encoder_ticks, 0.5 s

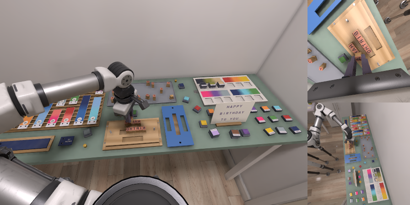R joints -65 108 92 128 78 77 -120, 621 4 77, 1 0 -100, -86 52 -1, 16. Torso joints 581. Base. Head -13 48. Camera 247 -17 571, 65 -15 -74, -22 -98 0
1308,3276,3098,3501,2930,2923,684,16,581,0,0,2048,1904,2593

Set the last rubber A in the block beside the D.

1218,3290,3100,3551,2927,2907,466,9,581,0,0,2048,1904,2593
